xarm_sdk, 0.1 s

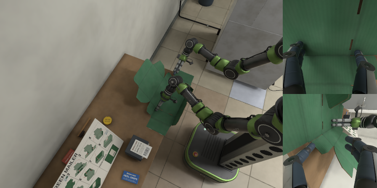R 584 -193 872, 8 92 -39, -15 40 90, 79, tips 0 -48 146, 12 47 147, -12 48 147. L 571 58 817, 13 -4 -99, 16 99 -1, 126, tips 0 76 145, 12 -75 146, -12 -74 147. Base. Camera 411 656 2043, 23 -42 -88, -88 -47 -1
right.set_servo_cartesian([583.7, -192.7, 872.0, 113.5, 9.8, 179.1])
right.set_gripper_position(529)
right.move_thumb(0.0, -48.2, 145.9)
right.move_index(11.5, 47.2, 146.7)
right.move_middle(-11.5, 47.6, 146.8)
left.set_servo_cartesian([570.6, 57.8, 816.6, -179.1, 8.0, 171.0])
left.set_gripper_position(850)
left.move_thumb(0.0, 75.5, 145.2)
left.move_index(11.5, -74.9, 146.1)
left.move_middle(-11.5, -74.0, 147.0)
base.move(0.0, 0.0, 0.0)

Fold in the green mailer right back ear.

right.set_servo_cartesian([626.7, -168.3, 864.7, 114.0, 9.8, 178.8])
right.set_gripper_position(531)
right.move_thumb(0.0, -48.2, 146.0)
right.move_index(11.5, 47.6, 146.7)
right.move_middle(-11.5, 47.9, 146.8)
left.set_servo_cartesian([569.3, 58.4, 805.9, -179.1, 7.9, 170.6])
left.set_gripper_position(796)
left.move_thumb(0.0, 63.6, 149.3)
left.move_index(11.5, -55.9, 152.1)
left.move_middle(-11.5, -73.9, 147.0)
base.move(-0.1, -0.1, 0.0)
